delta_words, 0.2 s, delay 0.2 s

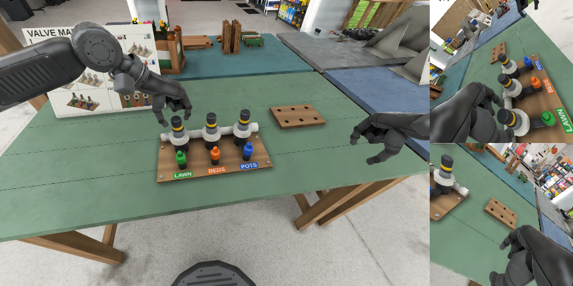R 369 318 262, 0 100 0, -9 0 100, 29, tips 14 16 124, 15 77 126, 7 43 74, -10 40 66, -22 39 60. L -104 307 357, 1 100 0, -88 0 -48, 28, tips 16 -17 124, 15 -76 126, 7 -44 74, -10 -41 65, -22 -40 58. Base. Head -6 41. Camera 440, 1 75 66, 100 -1 0

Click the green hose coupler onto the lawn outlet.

R right 0 close 1t500500500i500500500m500500499r500500500l500500500 L left 32 up 33 near 24 ccw 1 close 1t500500500i500500500m500500500r500501501l501501501 B500500500
